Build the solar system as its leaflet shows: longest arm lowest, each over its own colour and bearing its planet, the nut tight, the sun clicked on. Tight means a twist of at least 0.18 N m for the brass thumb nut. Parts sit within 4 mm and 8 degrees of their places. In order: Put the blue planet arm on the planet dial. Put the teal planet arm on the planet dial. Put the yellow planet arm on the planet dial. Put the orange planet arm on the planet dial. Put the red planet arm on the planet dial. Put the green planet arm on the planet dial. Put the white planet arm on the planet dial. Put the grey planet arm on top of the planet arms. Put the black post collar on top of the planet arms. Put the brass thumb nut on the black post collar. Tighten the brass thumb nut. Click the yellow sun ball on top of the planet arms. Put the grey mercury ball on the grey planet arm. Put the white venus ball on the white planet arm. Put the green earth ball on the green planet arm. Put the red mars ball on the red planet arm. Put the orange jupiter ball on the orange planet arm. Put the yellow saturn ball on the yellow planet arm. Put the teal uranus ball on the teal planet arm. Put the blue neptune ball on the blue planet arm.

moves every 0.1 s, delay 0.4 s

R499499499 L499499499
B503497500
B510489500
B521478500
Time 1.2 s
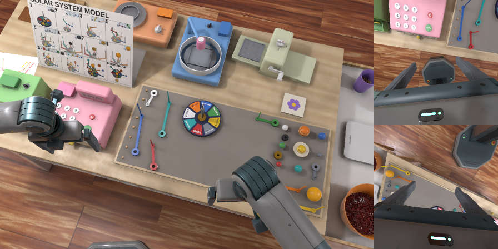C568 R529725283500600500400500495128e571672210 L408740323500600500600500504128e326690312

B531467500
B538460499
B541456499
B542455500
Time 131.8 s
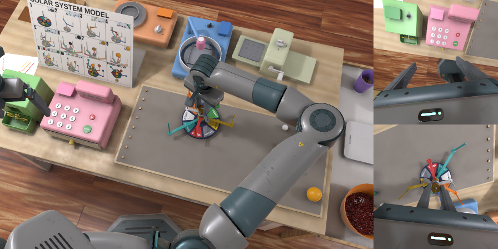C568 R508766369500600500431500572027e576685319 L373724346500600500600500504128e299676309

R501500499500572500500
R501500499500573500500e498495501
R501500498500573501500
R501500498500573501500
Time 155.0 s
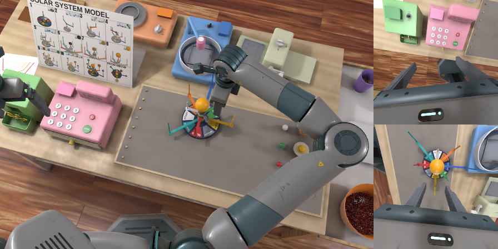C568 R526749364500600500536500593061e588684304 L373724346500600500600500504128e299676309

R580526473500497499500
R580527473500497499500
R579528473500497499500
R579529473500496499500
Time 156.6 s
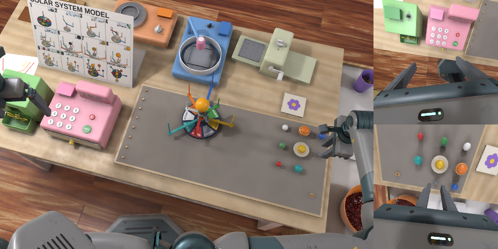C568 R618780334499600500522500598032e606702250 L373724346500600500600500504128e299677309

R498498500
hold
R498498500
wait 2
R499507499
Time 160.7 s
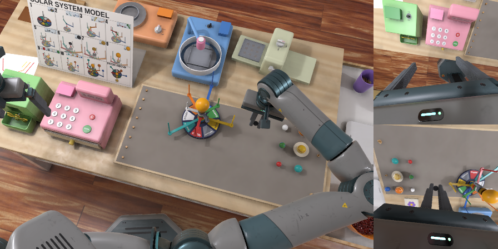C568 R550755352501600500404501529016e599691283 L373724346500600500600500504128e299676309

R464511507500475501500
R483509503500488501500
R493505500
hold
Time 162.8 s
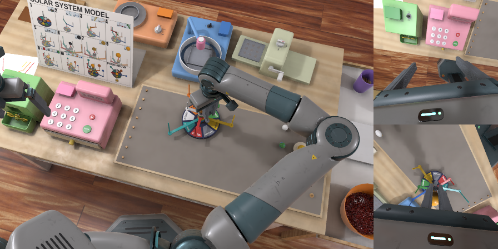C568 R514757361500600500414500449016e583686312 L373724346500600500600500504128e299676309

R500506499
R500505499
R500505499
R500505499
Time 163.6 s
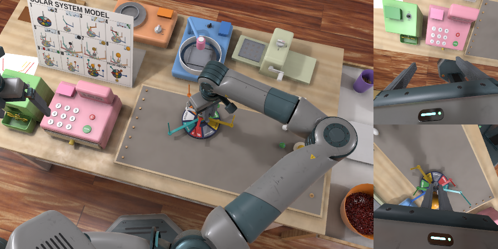C568 R513761361500600500414500449016e583688312 L373724346500600500600500504128e299676309

R500500499500500500512
hold
hold
hold
R500499499
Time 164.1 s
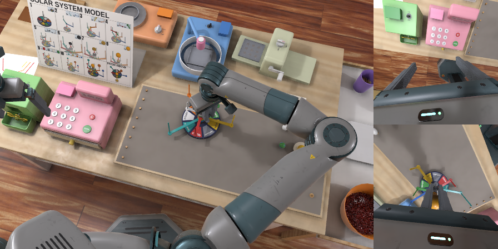C568 R513762361500600500414500449016e583689312 L373724346500600500600500504128e299676309

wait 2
R501486499
R504473499501502500500
R517463500501509500500
R533465499500518500500e514488478
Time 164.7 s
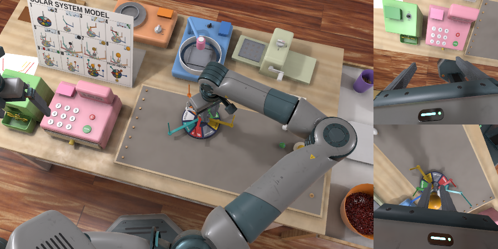C568 R514762361500600500414500449028e583689312 L373724346500600500600500504128e299676309

R556478499500526500500e523495465
R572492499500530500500
R581507500500530500500
R583517500500528500509
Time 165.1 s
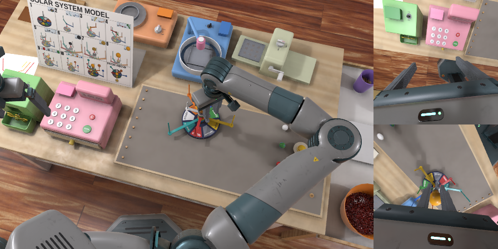C568 R517754361500600500411500454028e584687310 L373724346500600500600500504128e299676309

R582525500500527500500
R581529500500526499500
R579533500500527499500
R576537500500527499500e509512476
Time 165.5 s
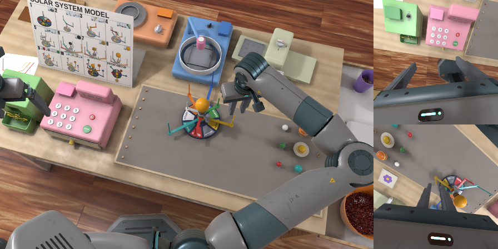C568 R540752361499600500401500486028e593687296 L373724346500600500600500504128e299676309

R569541499500527499500e506510484
R560541499501525499500
R543536500501519499500
R526529500501512499500
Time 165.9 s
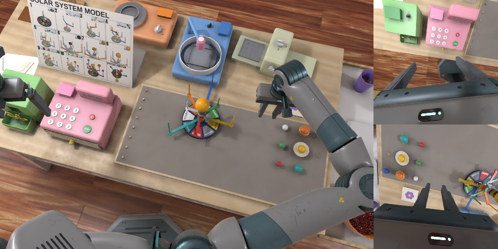C568 R568762361499600500402499517037e599694283 L373724346500600500600500504128e299676309

R511517501
hold
hold
R499499499
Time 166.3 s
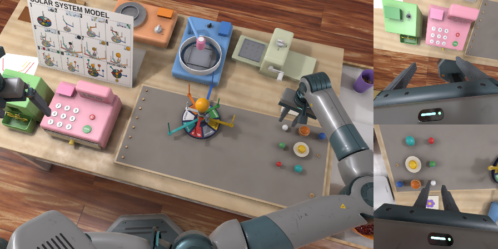C568 R588776361499600500410499544037e602697278 L373724346500600500600500504128e299676309

hold
hold
hold
R498498499
hold
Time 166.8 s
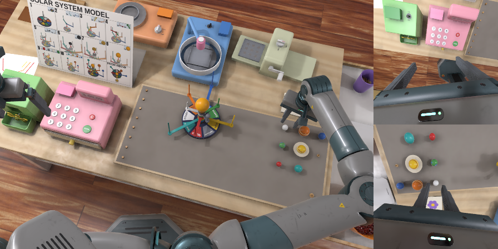C568 R589779362500600500411500546037e601698278 L373724346500600500600500504128e299676309

R498498499
hold
hold
R499507500
R499515500
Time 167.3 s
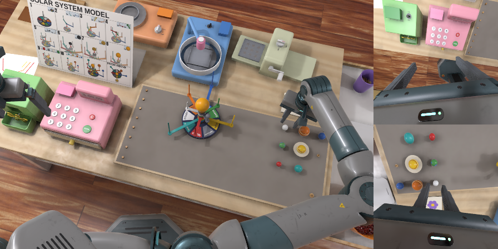C568 R589779361500600500411500546037e602698278 L373724346500600500600500504128e299676309

R499525500
R499530500
R499528499
R500521499
R500510499
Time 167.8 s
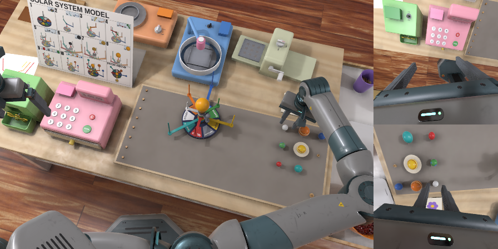C568 R589782362500600500411500546037e601699278 L373724346500600500600500504128e299676309

hold
hold
hold
R499499499500500499463
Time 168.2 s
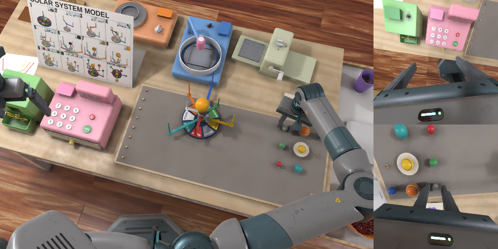C568 R589792362500600500411500546037e601701280 L373724346500600500600500504128e299676309

hold
hold
hold
hold
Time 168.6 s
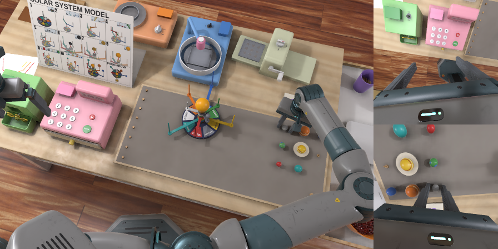C568 R589792362500600500411500546035e601701280 L373724346500600500600500504128e299676309

hold
R498487499
R495474499500502500500
R483459501500507501500
R467452503500514501500e497487505
R452449506500519501500e495486514
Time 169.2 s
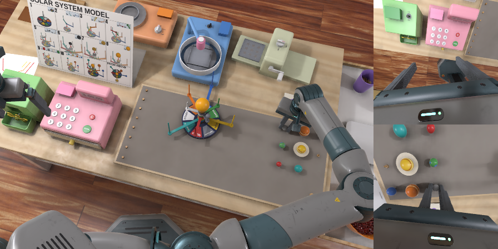C568 R589792362500600500411500546020e601701280 L373724346500600500600500504128e299676309

R441450507499522500500e492483521
R435453508499522500500
R431456508499521500500
R429459508500520501500
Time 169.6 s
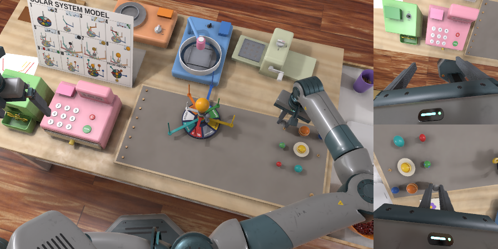C568 R583780362500600501416500555020e601699279 L373723346500600500600500504128e299676309

R428461507500519501500
R427463508500519501500e476479542
R426465508500519501500e472475544
R425467509500520501500
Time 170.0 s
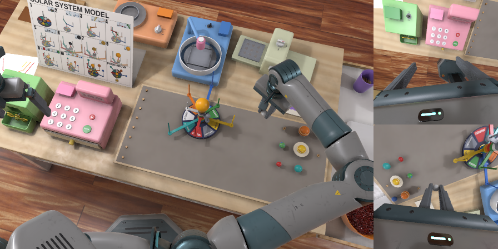C568 R561764366501600500433500574020e598693287 L373724346500600500600500504128e299676309

R424470509500520501500
R423475509500522501500
R423480508500523501500
R429491508500524500500e455484544
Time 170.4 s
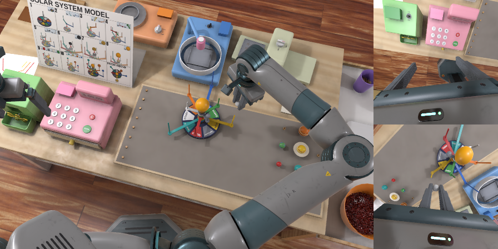C568 R536752369501600500452500587020e591687300 L373724346500600500600500504128e299676309

R438501507500522501500e459489537
R456518505500516501500
R474529502500510501500
R489533500
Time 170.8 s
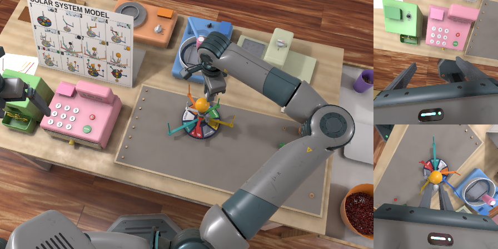C568 R510744372500600500476500597020e578679316 L373724346500600500600500504128e299676309

R497528499
R500518499
hold
hold
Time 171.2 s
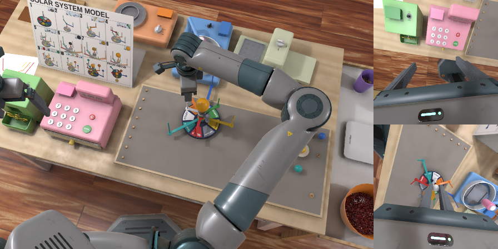C568 R495750374501600500494501600020e566678326 L373724346500600500600500504128e299676309

hold
hold
hold
hold
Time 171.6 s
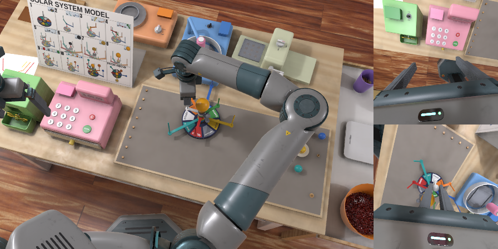C568 R495756374500600500495500600020e566681328 L373724346500600500600500504128e299676309

R501499498
R502499498
hold
R501499499
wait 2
R500501499
R500503499
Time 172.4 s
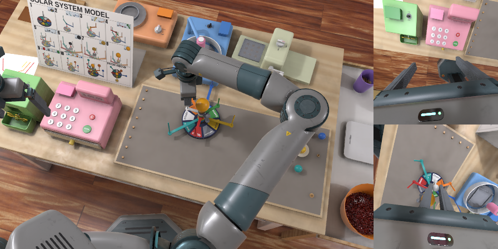C568 R495756374500600500495500600020e567682327 L373724346500600500600500504128e299676309

R500505499
R501505499
R501505499
R501505499
R500506499
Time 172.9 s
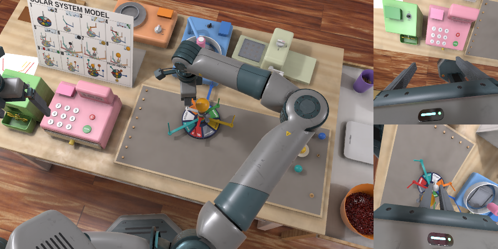C568 R495757374500600500495500600020e567682327 L373724346500600500600500504128e299676309

R500506499
R500506499
R500506499
R500506499
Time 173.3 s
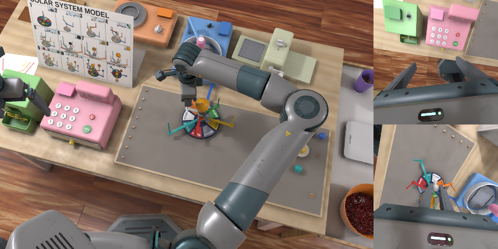C568 R496759374500600500495500600020e567683328 L373724346500600500600500504128e299676309

R500505499
R500504499
hold
hold
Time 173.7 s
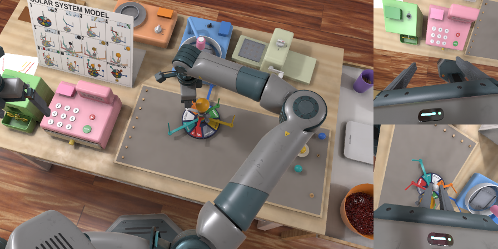C568 R495761374500600500495500600020e567684328 L373724346500600500600500504128e299676309

hold
R500499499
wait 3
R500499499500500500513
hold
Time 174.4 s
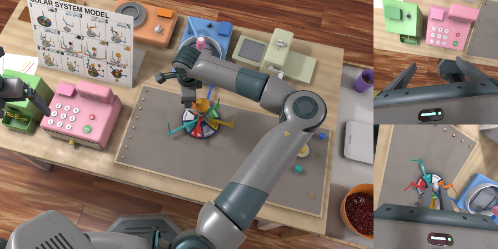C568 R495762374500600500495500600020e567685328 L373724346500600500600500504128e299676309

hold
hold
hold
hold
R500486499
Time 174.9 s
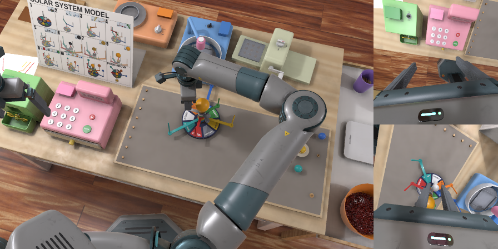C568 R495762374500600500495500600033e567685328 L373724346500600500600500504128e299676309

R501472499
R505459498501503500500
R512456495500509500500
R529463489500523500500
R547474483500537500500e531490467
R565490477500545500500e542498455
R574502473500546500505
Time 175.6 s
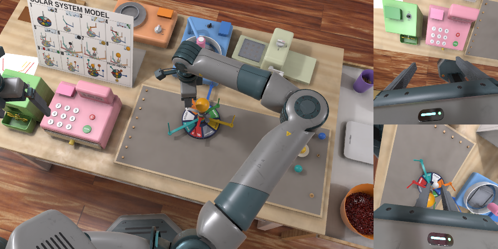C568 R496755374500600500495500600033e567682327 L373724346500600500600500504128e299676309

R578512472499544500500
R578518472499541500500
R577523473499539500500
R576526473500537499500
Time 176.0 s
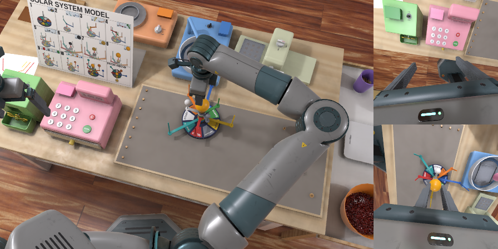C568 R509745369500600501531500595033e577678317 L373724346500600500600500504128e299676309

R575530473500537499500
R574532473500538499500
R572535474500539499500
R570537475500541499500
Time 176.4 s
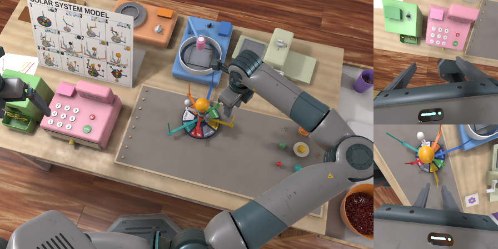C568 R536750360499600500573500568038e593685296 L373724346500600500600500504128e299676309

R564538477500540499500
R556538480500538499500
R541534485500528499500
R525527490500517499500
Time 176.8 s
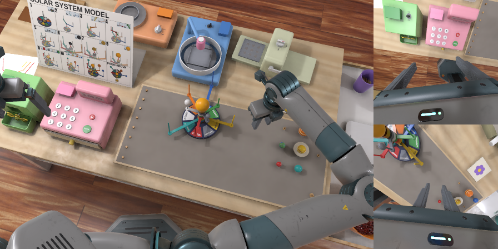C568 R562762352499600500596500529038e602694276 L373724346500600500600500504128e299676309

R512516495501508499500
hold
hold
R499498499500500500500
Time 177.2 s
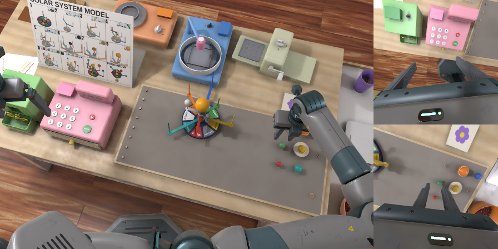C568 R582775345500600500599500485038e605699263 L373724346500600500600500504128e299676309

hold
hold
R499507499
R499515499
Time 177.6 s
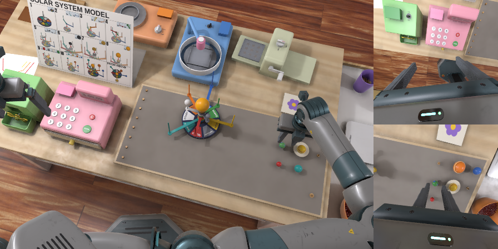C568 R585779344500600500598500478038e605700261 L373724346500600500600500504128e299676309

R499525499
R499529499
R499527499
R499521499
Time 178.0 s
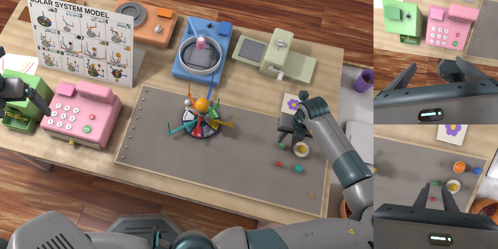C568 R585779344500600500598500478038e605700261 L373724346500600500600500504128e300676309

R499511499
hold
hold
hold
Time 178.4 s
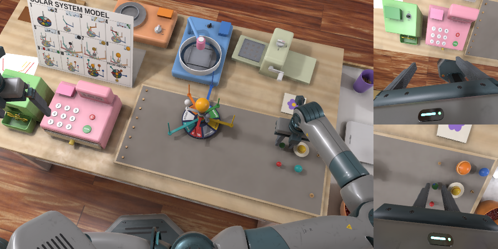C568 R585789344500600500598500478038e605701263 L373724346500600500600500504128e300676309

hold
hold
hold
R498498499
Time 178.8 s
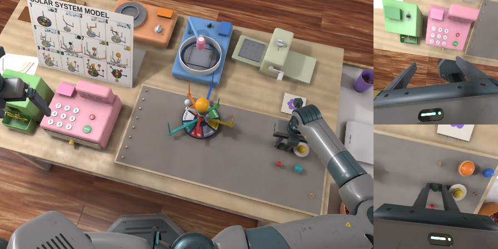C568 R585792344500600500598500478038e605701264 L373724346500600500600500504128e299676309

hold
hold
hold
R499499500500500500462
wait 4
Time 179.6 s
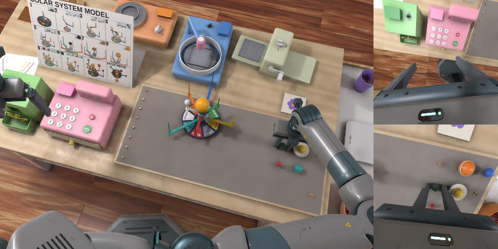C568 R584792343500600500598500478038e605701264 L373724346500600500600500504128e299676309

hold
R499485499
R497471500
R487452506
R475442512500502500500e497488515 Le501501501
R461441521500503500500
R451444527499503500500
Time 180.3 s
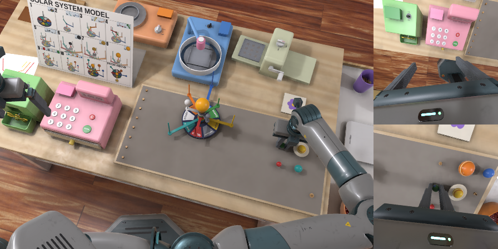C568 R584792344500600500598500478022e605701264 L373724346500600500600500504128e300676309

R442450531499503500500
R438459533499503500500
R435465534500503500500e478476558
R434470535500503500500e473474560
